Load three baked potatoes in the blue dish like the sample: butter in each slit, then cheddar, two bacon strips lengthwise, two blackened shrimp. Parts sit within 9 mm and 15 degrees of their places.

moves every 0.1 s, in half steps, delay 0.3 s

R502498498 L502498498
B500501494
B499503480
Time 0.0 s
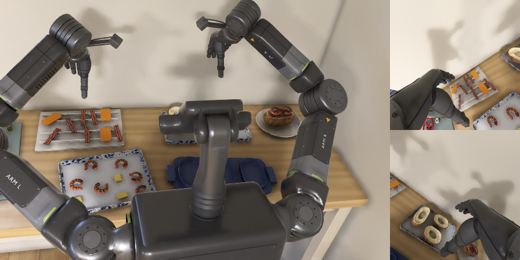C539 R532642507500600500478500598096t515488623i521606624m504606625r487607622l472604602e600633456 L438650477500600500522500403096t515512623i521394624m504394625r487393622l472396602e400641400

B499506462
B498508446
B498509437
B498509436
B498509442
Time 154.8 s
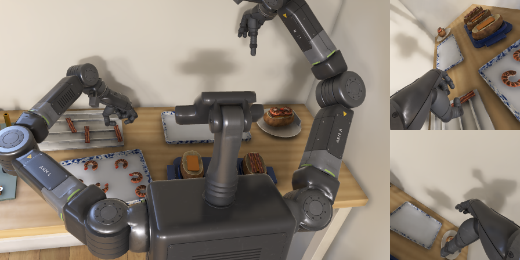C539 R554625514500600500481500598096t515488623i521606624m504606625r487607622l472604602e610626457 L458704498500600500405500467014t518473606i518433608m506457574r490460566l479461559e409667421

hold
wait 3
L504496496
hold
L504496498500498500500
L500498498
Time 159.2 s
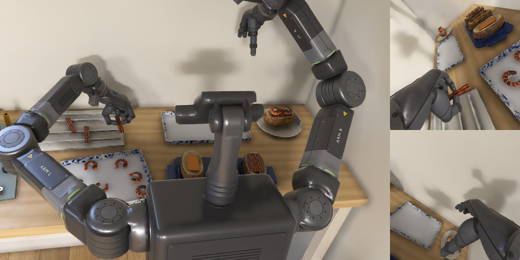C539 R554625514500600500481500598096t515488623i521606624m504606625r487607622l472604602e610626457 L461701497500600500405500468003t518467607i519442608m506456565r490458558l478459552e409666422

L612478449500508500500e520486522
L612482449500510500500e526486526
L614486449500510500500e532484531
L612488449500508498500e537484535
L614492449500508498500e541486537
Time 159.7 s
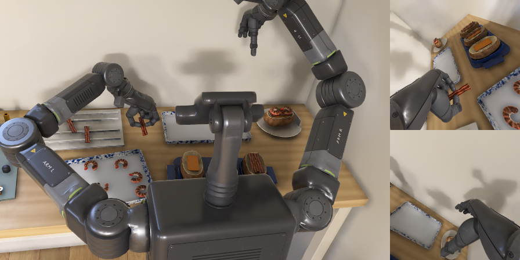C539 R554625514500600500481500598096t515488623i521606624m504606625r487607622l472604602e610626457 L484695487499600500403499474003t518467607i519442608m506456565r490458558l478459552e413661426

L614494449500508498500e547486540
L614498449500508500500e555484542
L614502449500508500500e561484543
L612508449500508500500e567488543
L610512451500508498500e573488542
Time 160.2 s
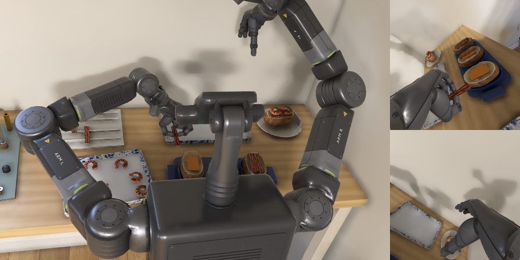C539 R554625514500600500481500598096t515488623i521606624m504606625r487607622l472604602e610626457 L508693477500600500402500480003t518467607i519442608m506456565r490458558l478459552e421658432

L600520454500510498500
L583524460500510500500
L556530472502508500500
L536528481502506498500
L515522491
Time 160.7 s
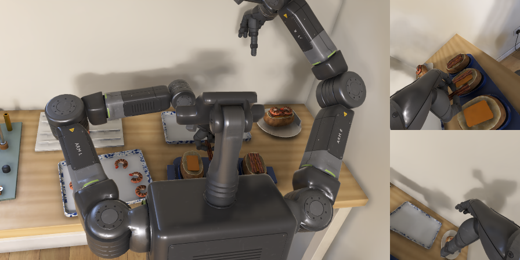C539 R554625514500600500481500598096t515488623i521606624m504606625r487607622l472604602e609627457 L535696465500600500401500487003t518467607i519442608m506456565r490458558l478459552e437655442

L504512496500502500500
L498504498
hold
hold
hold
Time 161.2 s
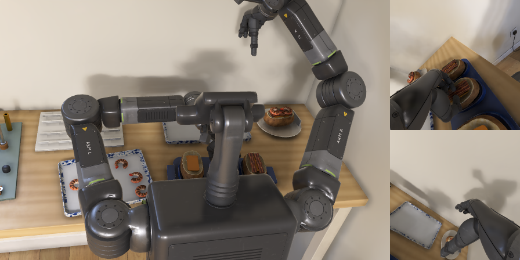C539 R554625514500600500481500598096t515488623i521606624m504606625r487607622l472604602e609626457 L543702462499600501400499492003t518467607i519442608m506456565r490458558l478459552e443657446

hold
hold
hold
L496498498
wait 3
Lt499498499i500503499
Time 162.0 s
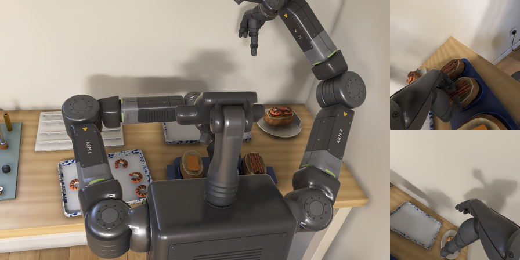C539 R554625514500600500481500598096t515488623i521606624m504606625r487607622l472604602e609626457 L543702462499600500400499492003t518467607i519442608m506456565r490458558l478459552e443657446

Lt500499500i500501500
Lt500501500i500499500
Lt500502500i500498500
Lt500502500i500497500
Lt500503500i499495500m500501504r500500502l500501502
Lt500502500m500500506l500500503
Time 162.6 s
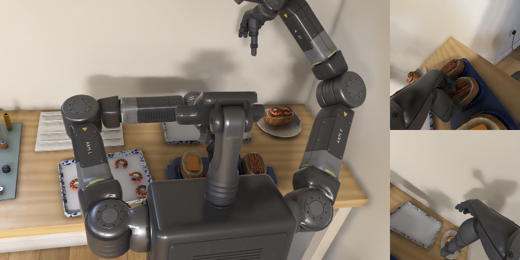C539 R554625514500600500481500598096t515488623i521606624m504606625r487607622l472604602e609626457 L543702462499600500400499492004t518467607i518441608m506456565r490458558l478459552e443657446

Lt500501500m500500506r500501506l501502505
L498496498m500500505l500501503
L498484498m500500502r500501505
L492470499t500502500i500498500m500500502r500500502l500500502
L469466508500498498500r500500501l501501502
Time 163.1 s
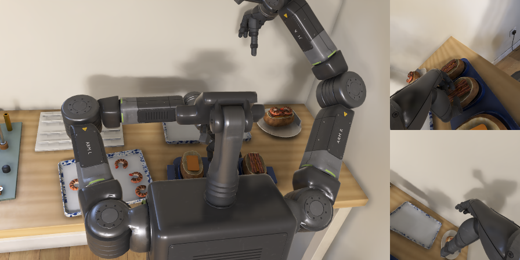C539 R554625514500600500481500598096t515488623i521606624m504606625r487607622l472604602e609626457 L543702462499600500400499492010t518471607i517436608m506456571r490459562l479460557e443657446

L440470517500494500500r500500501l501500501e456492478
L412478527500492500500m500500501l500500501e432498467
L395484532500490500500l500500501e427504460
L387490535500490500500e419516453
L387492535500490500500e426518452
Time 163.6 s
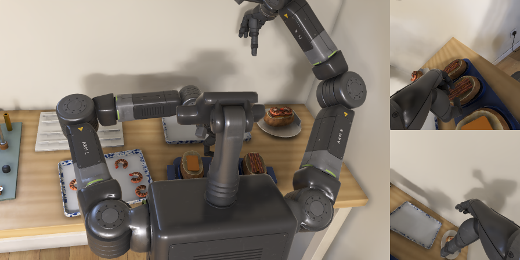C539 R554625514500600500481500598096t515488623i521606624m504606625r487607622l472604602e609626457 L536696464500600500401500490013t518473607i517434608m506456574r490460566l479461559e436655442

L387494537500490500500e432516450
L387498537500488500500e440514451
L387500537500488500500
L387500535500490502500
L387500535500490502500
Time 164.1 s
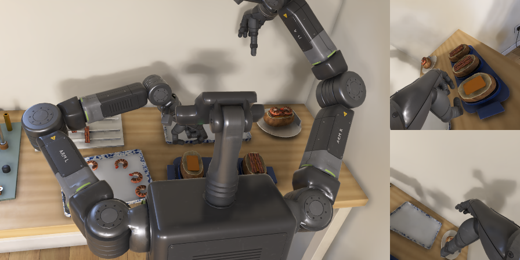C539 R554625514500600500481500598096t515488623i521606624m504606625r487607622l472604602e610626457 L510695473500600500402500481013t518473607i517434608m506457574r490460566l479461560e419659431

L387502537500490502500
L387504537500490500500e467508461
L387502537500490500500
L387504535500488500500
L387504537500488502500
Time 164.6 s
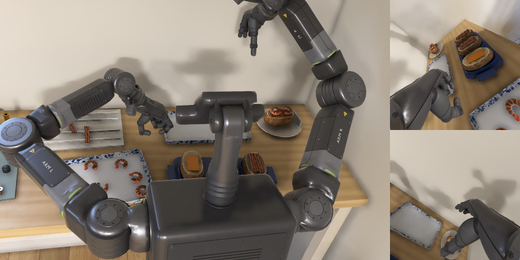C539 R554625514500600500481500598096t515488623i521606624m504606625r487607622l472604602e610626457 L486695481500600500404500474013t518473607i517434608m506457574r490460566l479461560e410662422

L389506537500488502500
L389506537500490502500e493504487
L389508535502490500500e496502496
L389510535502490500500e500502500
L389512535500490502500e506504506
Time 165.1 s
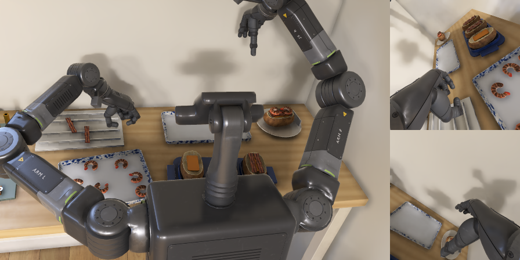C539 R554625514500600500481500598096t515488623i521606624m504606625r487607622l472604602e609627457 L457697491500600500407500464013t518473607i517434608m506457574r490460566l479461560e405664415

L391514535500490502500e511502515
L397516534500488502500
L405518533502488502500
L426520524500490502500
L449518516500492502500
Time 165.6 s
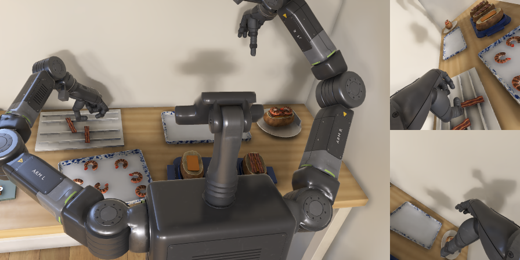C539 R554625514500600500481500598096t515488623i521606624m504606625r487607622l472604602e609627457 L431700499500600500410500457013t518473607i517434608m506457574r490460566l479461560e406665417

L473512508
L490506503
L500502500
hold
hold
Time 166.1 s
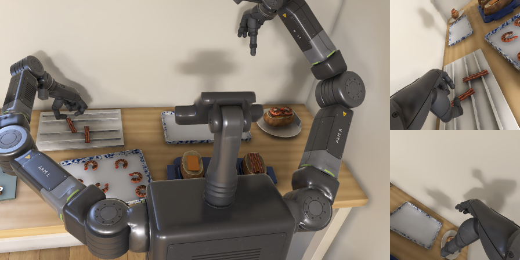C539 R554625514500600500481500598096t515488623i521606624m504606625r487607622l472604602e609627457 L417705504500600500413500451013t518473607i517434608m506457574r490460566l479461560e409666421

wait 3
L504496498
hold
L504496498
hold
hold
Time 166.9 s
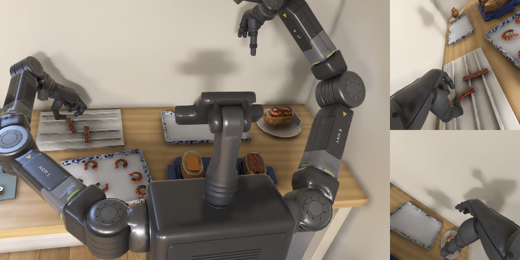C539 R554625514500600500481500598096t515488623i521606624m504606625r487607622l472604602e609627457 L417705504499600500413499451013t518473607i517434608m506457574r490460566l479461560e409666421

hold
L502520498502500498500
L502542498
L500550496
L502536498
L502520498
hold
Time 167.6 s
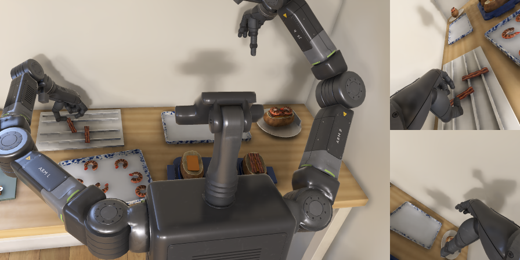C539 R554625514500600500481500598096t515488623i521606624m504606625r487607622l472604602e609627457 L417710504500600501413500451013t518473607i517434608m506457574r490460566l479461560e408670420

hold
Lt500497500i500503500
Lt500495500i501506500
hold
Lt500497500i501506500
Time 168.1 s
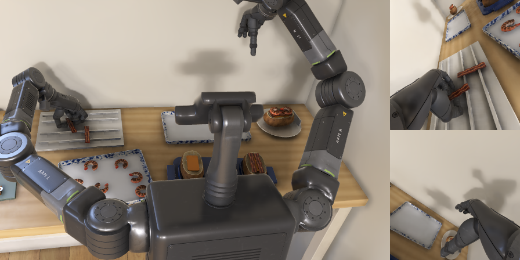C539 R554625514500600500481500598096t515488623i521606624m504606625r487607622l472604602e609627457 L417714504500600501413500451013t518473607i517434608m506457574r490460566l479461560e408671420

Li500506500
Lt500498500i500506500
Lt500501499i500502498m500500499r500500499l500500499
Lt500498498i501503497m500500497r500500497l500500497
Lm500500497l501500497
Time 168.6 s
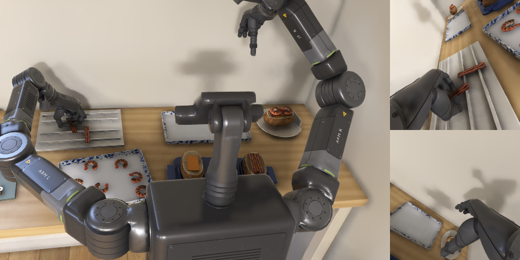C539 R554625514500600500481500598096t515488623i521606624m504606625r487607622l472604602e609627457 L417714504500600501413501451004t518468607i518442609m506457574r490460566l479461560e408671420

L502490498t500495498i500504498m500500497r500500497
L502480498i501505498m500500497r500500497l501499498
L502468498m500500497l500500498
L502462498t500497498m500500497r500500497l500500498
L502456498m500500497r500500497l500500498e506474506
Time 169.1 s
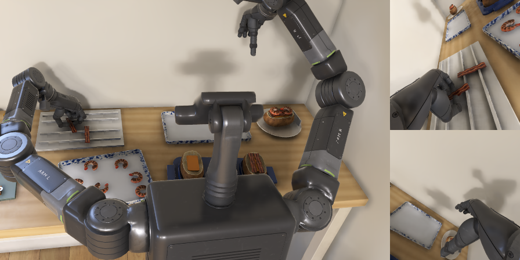C539 R554625514500600500481500598096t515488623i521606624m504606625r487607622l472604602e609627457 L417713504500600501413500451003t518467606i518442608m506456570r490460563l479461557e408670420

L502456498
L502466496m500499498r499499498l500499498
L502484496
hold
Lm500500499r500498499l500499500
